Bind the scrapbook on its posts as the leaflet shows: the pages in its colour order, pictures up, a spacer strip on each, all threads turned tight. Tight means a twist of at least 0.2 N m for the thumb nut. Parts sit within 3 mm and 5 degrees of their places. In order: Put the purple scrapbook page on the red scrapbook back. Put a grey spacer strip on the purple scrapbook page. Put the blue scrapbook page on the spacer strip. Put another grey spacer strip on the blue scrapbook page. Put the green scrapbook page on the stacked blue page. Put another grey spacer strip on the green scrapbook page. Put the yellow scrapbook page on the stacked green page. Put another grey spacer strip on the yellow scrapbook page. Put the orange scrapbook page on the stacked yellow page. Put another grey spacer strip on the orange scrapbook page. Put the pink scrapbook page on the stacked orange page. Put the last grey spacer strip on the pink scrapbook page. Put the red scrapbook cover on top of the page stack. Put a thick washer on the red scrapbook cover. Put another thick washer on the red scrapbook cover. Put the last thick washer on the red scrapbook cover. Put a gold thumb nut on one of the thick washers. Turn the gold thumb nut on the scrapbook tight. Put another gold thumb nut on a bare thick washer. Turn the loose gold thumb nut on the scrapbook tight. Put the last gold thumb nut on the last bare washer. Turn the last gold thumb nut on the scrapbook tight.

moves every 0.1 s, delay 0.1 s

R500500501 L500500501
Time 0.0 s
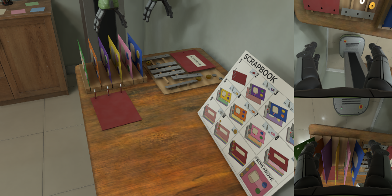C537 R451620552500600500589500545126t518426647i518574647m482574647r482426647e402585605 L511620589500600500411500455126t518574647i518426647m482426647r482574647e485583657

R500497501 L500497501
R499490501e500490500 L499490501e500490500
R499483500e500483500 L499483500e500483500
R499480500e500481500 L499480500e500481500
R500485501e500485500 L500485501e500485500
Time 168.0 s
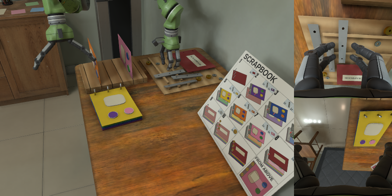C537 R423620451510594467592503539126t518399627i518602629m482601629r482398628e418585545 L524652514500600500463500593040t518528646i518472647m482472646r482528647e515585591

L499516504t500497499i500505499m500505499r500494498
L499519504500501500500t500499500i500502500m500501500r500499500
L500517503
L500514502
L501511501i500499500
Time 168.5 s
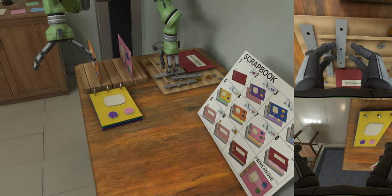C537 R423620451510594467592503539126t518399627i518602629m482601629r482398628e418585545 L523659515500600500464500593036t518526646i518475646m482475646r482525646e515588591

L501506501
L500502502
L499501503
L498501505
L498502506
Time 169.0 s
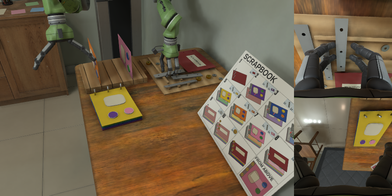C537 R423620451510594467592503539126t518399627i518602629m482601629r482398628e418585545 L523662515500600500464500593037t518527646i518474646m482474646r482526647e515589592

L499502504
L500502503
L500501502
hold
Lt500498500i500502500m500502500r500497500
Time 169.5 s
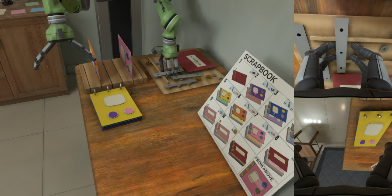C537 R423620451510594467592503539126t518399627i518602629m482601629r482398628e418585545 L523664517500600500464500593037t518527646i518474646m482474646r482526647e515589593

Lt500492500i500508500m500508500r500494500
Lt500490500i500510500m500510500
Lt500495500i500505500m500504500r500494500
Lt500501500i500500501m500501500r500494500
Lt500496498i500505498m500504498r500494498
Lt500491497i500512496m500512496r500490496
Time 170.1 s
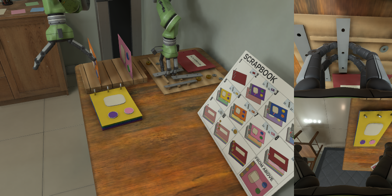C537 R423620451510594467592503539126t518399627i518602629m482601629r482398628e418585545 L523663517500600500464500593026t518521647i518479647m482479647r482521647e515589593

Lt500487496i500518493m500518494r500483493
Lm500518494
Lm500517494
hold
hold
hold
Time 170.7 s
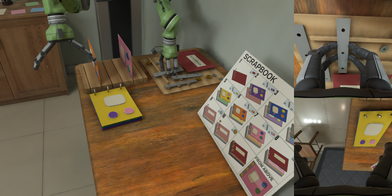C537 R423620451510594467592503539126t518399627i518602629m482601629r482398628e418585545 L523663517500600500464500593023t518519646i518480646m482481646r482519646e515589593

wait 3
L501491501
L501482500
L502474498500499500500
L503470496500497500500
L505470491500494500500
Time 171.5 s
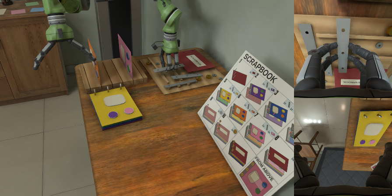C537 R423620451511594467592503539126t518399627i518602629m482601629r482398628e418585545 L524654516500600499462501593023t518519646i518480646m482481646r482519646e515586593

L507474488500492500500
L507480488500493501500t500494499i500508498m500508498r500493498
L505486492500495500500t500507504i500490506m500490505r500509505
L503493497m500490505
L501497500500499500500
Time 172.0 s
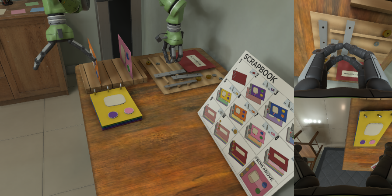C537 R423620450510594467592503539126t518399627i518602629m482601629r482398628e418585545 L526645511500600499453501588004t518511645i518492644m482491644r482509644e516582588

Li500495501
hold
Lr500501500
L499503503500502500500t500506500i500494500m500494500r500506500
L498507505500504500500t500511500i500489500m500489500r500511500
L497511507500506500500i500490500
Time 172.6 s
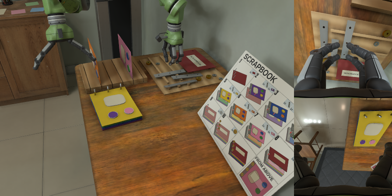C537 R423620451510594467592503539126t518399627i518602629m482601629r482398628e418585545 L526645511500600500454500589018t518517647i518483647m482483647r482516647e516582588

L496513509500508500500
L496512508500508500500
L497509506500506500500
L499506504
L500502502500501500500
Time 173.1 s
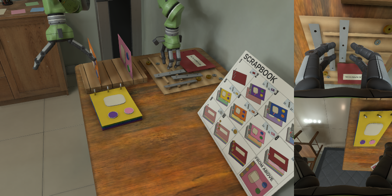C537 R423620451510594467592503539126t518399627i518602629m482601629r482398628e418585545 L524651514500600500465500594037t518527647i518474647m482473647r482526647e515585591

hold
hold
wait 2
L499508503
L499516504
L499519504499501500500
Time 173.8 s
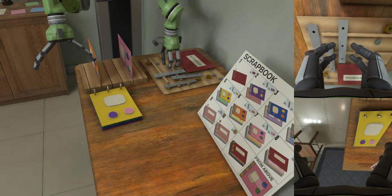C537 R423620451510594467592503539126t518399627i518602629m482601629r482398628e418585545 L524653515500600500465500594037t518527647i518473647m482473647r482526647e515586591

L500517503
L500515502
L500511501
L500506501
hold
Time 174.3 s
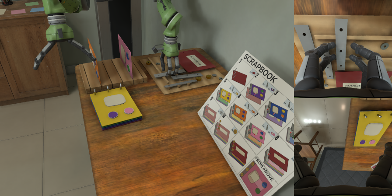C537 R423620451510594467592503539126t518399627i518602629m482601629r482398628e418585545 L524662516500600500466500594037t518527647i518473647m482473647r482526647e515588592

L500501503
L499501504
L499502505
L499502504
hold
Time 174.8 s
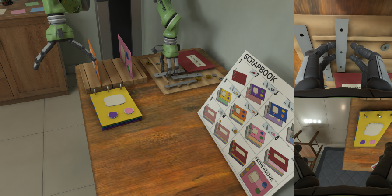C537 R423620451510594467592503539126t518399627i518602629m482601629r482398628e418585545 L523663516500600499466501594037t518527647i518473647m482473647r482526647e515589593

hold
L500500501t500496500i500503500m500503500r500497500
Lt500494500i500508500m500509500r500495500
Li500510500m500510500r500495500
Lt500494500i500505500m500505500r500495500
